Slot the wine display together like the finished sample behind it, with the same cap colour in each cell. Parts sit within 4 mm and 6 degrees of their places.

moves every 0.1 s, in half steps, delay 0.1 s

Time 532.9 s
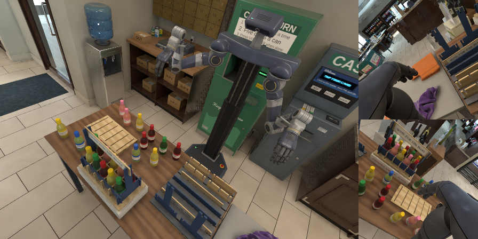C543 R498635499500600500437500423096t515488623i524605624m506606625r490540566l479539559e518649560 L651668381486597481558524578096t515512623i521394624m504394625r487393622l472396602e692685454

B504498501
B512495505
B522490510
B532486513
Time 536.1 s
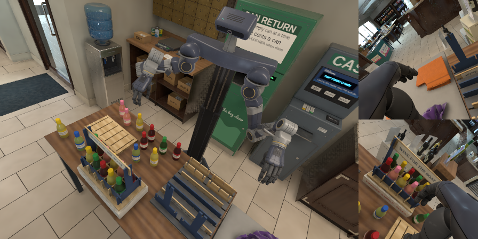C543 R476651438500600500447500415058t515509624i524581626m506584625r490540566l479539559e463646517 L623668354489597479545524586096t515512623i521394624m504394625r487393622l472396602e652685433

R583556472500502498500t500510500i500488500m500488500e499508450
R583556470500504498500t500509500i500492500m500488500e501516434
R583556470500504500500t500509500i500494500m500495500e506518426
R583554470t500503500m500495500e510520421
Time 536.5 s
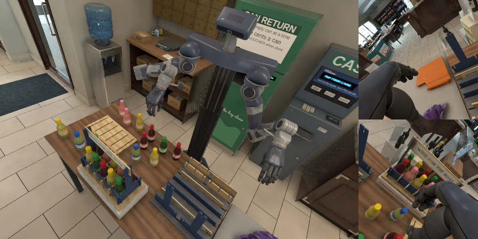C543 R494664431500600500445500416032t515522624i524569626m506570625r490540566l479539559e462646508 L623668354489597479545524586096t515512623i521394624m504394625r487393622l472396602e652685433

R583554472498504500500t500503500m500497500e517520417
R585556473i500498499m500498499e525522414
R583556472500502500500t500507499i499496499m500496499r500500498l500500499e533522415
R583556472500504500500t500502500i500499500m500499500r500500499l500499500
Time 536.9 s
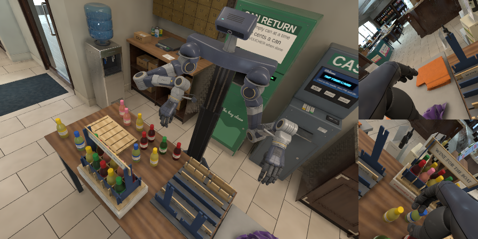C543 R511675425500600500443500417025t515526624i524566626m506567625r490540566l479539559e466651490 L623668354489597479545524586096t515512623i521394624m504394625r487393622l472396602e652685433

R583556470t500506498i500497499m500497499r500500499l500500499
R583556472500502500500t500499500i500502500m500501500r500500501l500500501
R581556472500504500500e559526434
R581556472i500503501m500502501e561520438
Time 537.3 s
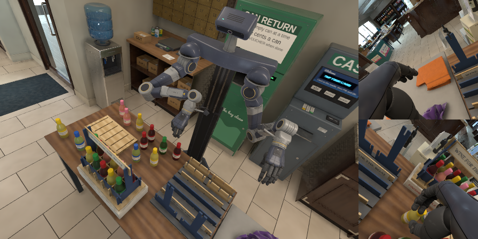C543 R532689417500600500441500419019t515530623i523564625m506565624r490540566l479539559e477657472 L623668354489597479545524586096t515512623i521394624m504394625r487393622l472396602e652685433

R583556472498502500500e566522444
R583556472498502500500e569522453
R581554472498504500500e573520457
R581554472e574518461
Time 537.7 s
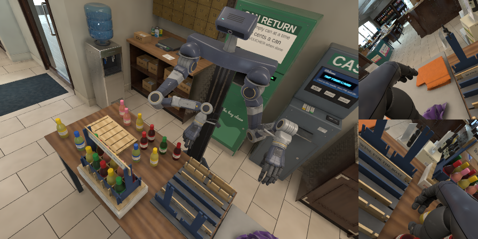C543 R550702410499600500439500421022t515529624i524566625m506566625r490540566l479539560e492662459 L623668354489597479545524586096t515512623i521394624m504394625r487393622l472396602e652685433

R581556474500502498500e576514466
R579556474500502498500e575510472
R569560477498502500500e570510481
R554562483498502500500e557510490
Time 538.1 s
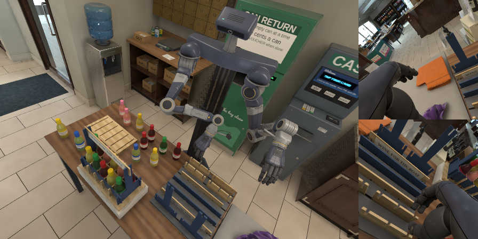C543 R568715404499600500438500422022t515528624i524566626m506566625r490540566l479539560e509665451 L623668354489597479545524586096t515512623i521394624m504394625r487393622l472396602e652685433

R529552491
R508538497 L498498504
R500520502
hold
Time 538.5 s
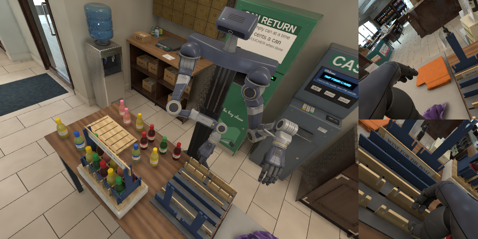C543 R574726402499600500437500422022t515528624i524566626m506566625r490540566l479539560e518667451 L623668354489597479545524586096t515512623i521394624m504394625r487393622l472396602e652685433

hold
R500498502
hold
hold
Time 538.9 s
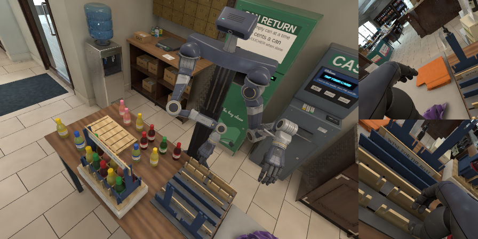C543 R574726402499600500437500422022t515528624i524566626m506566625r490540566l479539560e518668451 L623668354489597479545524586096t515512623i521394624m504394625r487393622l472396602e652685433

hold
R498498504
hold
R500498504
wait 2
R491506509
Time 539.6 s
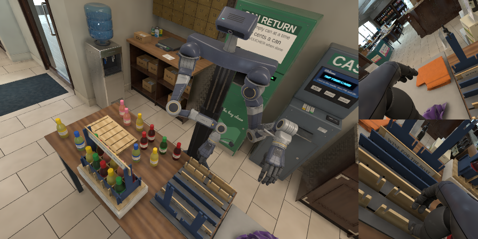C543 R574726402500600500437500422022t515528624i524566626m506566625r490540566l479539560e518668451 L623668354489597479545524586096t515512623i521394624m504394625r487393622l472396602e652685433

R484516514
R487530513
R493542507
R498546504e506508505
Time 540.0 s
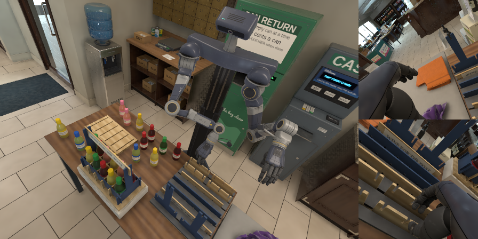C543 R572728403500600500437500422022t515528624i524566626m506566625r490540566l479539560e516670453 L623668354489597479545524586096t515512623i521394624m504394625r487393622l472396602e652685433

R500542502
R500534502
R500526502
R500514504
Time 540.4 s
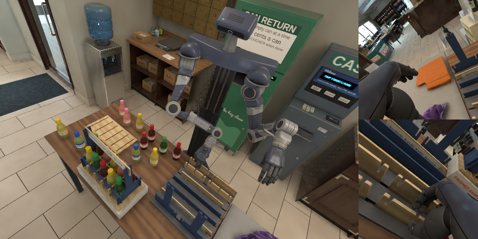C543 R572739404499600500437500422022t515528624i524566626m506566625r490540566l479539560e518672454 L623668354489597479545524586096t515512623i521394624m504394625r487393622l472396602e652685433

hold
hold
hold
Rt500503500i500495500m500496500
Rt500504500m500495500
